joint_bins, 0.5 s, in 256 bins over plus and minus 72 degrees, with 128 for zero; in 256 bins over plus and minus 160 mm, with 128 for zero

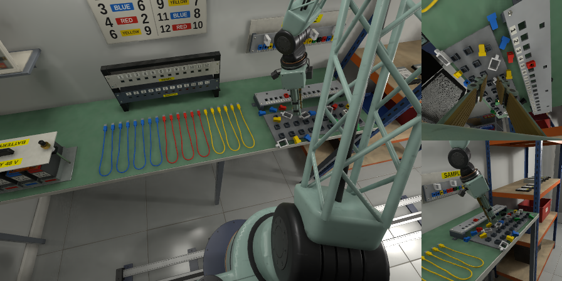R joints 19 37 126 -52 30 -28, 545 -324 935, -18 -36 -92, 84 -54 5, 31. Torso joints 163. Base. Camera 48 195 1579, 53 -12 -84, -22 -98 0

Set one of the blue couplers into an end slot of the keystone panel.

118 134 131 119 148 173 45 128 128 128 128
